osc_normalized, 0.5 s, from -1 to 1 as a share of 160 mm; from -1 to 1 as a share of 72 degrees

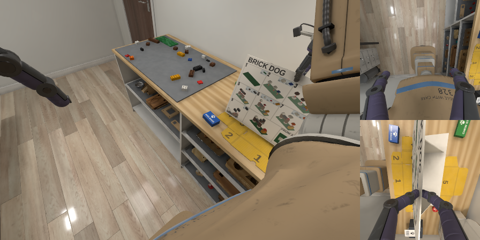R 185 -651 299, 0 0 -100, 0 -100 0, 0, tips 0 -8 145, 0 6 147. L 280 51 468, 0 0 -100, 0 -100 0, 126, tips 0 75 146, 0 -74 147. Base. Head -38 48. Camera 82 -52 580, 53 -41 -74, -62 -79 0

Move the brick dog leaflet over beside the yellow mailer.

[0.001, -0.136, -0.072, 0.000, 0.000, 0.000, 1.00, 0.000, 0.000, 0.000, 0.000, 0.000, 0.000, -0.003, 0.000, 0.001, 0.000, 0.000, 0.000, -1.00, 0.000, 0.000, 0.000, 0.000, 0.000, 0.000, 0.000, 0.000, 0.000, 0.000, 0.000]
